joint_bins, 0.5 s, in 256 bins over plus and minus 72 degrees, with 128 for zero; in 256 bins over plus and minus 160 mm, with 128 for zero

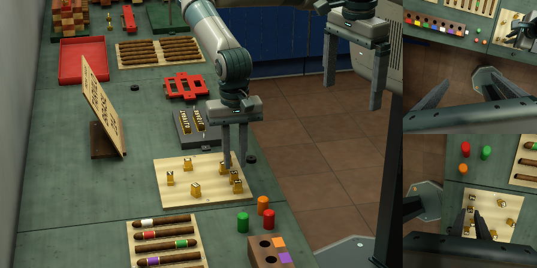R joints 98 15 -106 96 -83 76 11, 584 -2 71, -1 0 -100, 93 -36 0, 26. L joints 120 51 -89 120 119 -101 72, 459 250 325, 0 0 -100, 0 -100 0, 128. Torso joints 703. Base. Camera 1361 1184 921, -44 -76 -48, -86 51 -3

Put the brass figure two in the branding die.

128 128 128 128 128 128 128 52 128 128 128 128 128 128 128 255 128 128 128 128
